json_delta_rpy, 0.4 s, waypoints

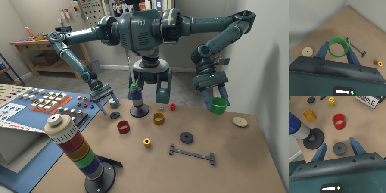R 467 -15 62, 31 68 -66, 90 -43 -2, 74. L 431 467 153, 63 40 -67, 53 -85 -1, 55. Base. Camera 856 391 500, -71 -37 -60, -37 92 -13

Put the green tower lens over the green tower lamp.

{"right": {"position": {"x": -0.1, "y": 0.0, "z": 0.3}}, "left": {"position": {"x": -10.7, "y": -78.8, "z": 51.1}, "rotation": {"roll": -0.2, "pitch": 0.0, "yaw": -26.3}, "grip": 0.48}, "base": {"forward": -0.2, "left": 0.0, "turn_left": 0.0}}
